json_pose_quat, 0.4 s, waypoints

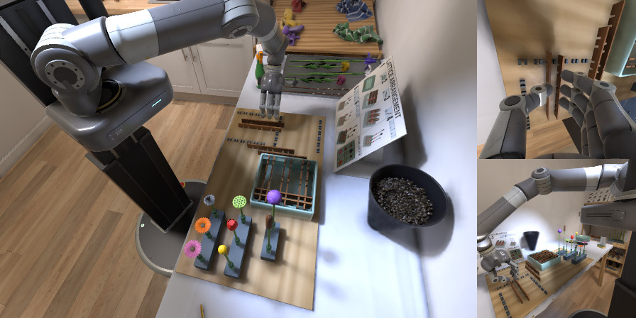R 260 525 90, 14 -35 -93, 36 -85 38, 12, tips 0 -19 176, 30 16 178, 0 17 179, -30 16 178. Base. Camera 682 -148 835, -42 42 -80, 79 60 -10
{"arm": {"position": [0.260, 0.525, 0.090], "rotation": [0.189, 0.961, 0.197, 0.036], "gripper": 0.012, "thumb": [0.000, -0.019, 0.176], "index": [0.030, 0.016, 0.178], "middle": [0.000, 0.017, 0.179], "ring": [-0.030, 0.016, 0.178]}, "base": [0.000, 0.000, 0.000]}

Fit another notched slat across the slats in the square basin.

{"arm": {"position": [0.254, 0.531, 0.044], "rotation": [0.186, 0.962, 0.196, 0.038], "thumb": [0.000, -0.018, 0.176], "index": [0.030, 0.017, 0.178], "middle": [0.000, 0.016, 0.179]}}
